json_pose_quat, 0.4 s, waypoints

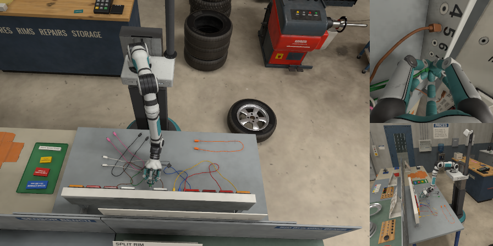R 715 117 924, 83 -11 -55, 36 -64 67, 5, tips 0 -16 145, 7 -6 141, 5 5 140, -5 7 141, -15 2 143. Base. Camera 1223 288 2393, -55 1 -84, -4 100 4
{"arm": {"position": [0.715, 0.117, 0.924], "rotation": [0.241, 0.809, 0.347, 0.409], "gripper": 0.005, "thumb": [0.000, -0.016, 0.145], "index": [0.007, -0.006, 0.141], "middle": [0.005, 0.005, 0.140], "ring": [-0.005, 0.007, 0.141], "little": [-0.015, 0.002, 0.143]}, "base": [0.000, 0.000, 0.000]}

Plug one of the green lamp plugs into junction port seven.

{"arm": {"position": [0.717, 0.120, 0.917], "rotation": [0.246, 0.808, 0.345, 0.410], "gripper": 0.007, "thumb": [0.000, 0.006, 0.130], "index": [-0.013, 0.009, 0.122], "middle": [-0.009, -0.012, 0.122], "ring": [0.009, -0.012, 0.122], "little": [0.018, -0.006, 0.120]}}
